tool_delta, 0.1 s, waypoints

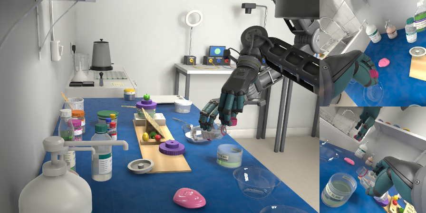R 185 337 1015, -39 85 -37, -63 -53 -56, 44, tips 16 16 124, 21 75 125, 4 74 125, -12 71 122. L 196 245 838, 0 100 0, 55 0 83, 25, tips 14 -29 124, 24 -67 125, 7 -70 125, -10 -43 56. Base. Camera 433, 1 25 97, 100 -3 0

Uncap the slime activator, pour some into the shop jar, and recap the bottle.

R499503497498488493486t502538489i500478495m500488497r501496499 L501501501500500500485t502484495i499508498m499507498r500501501 B500500500
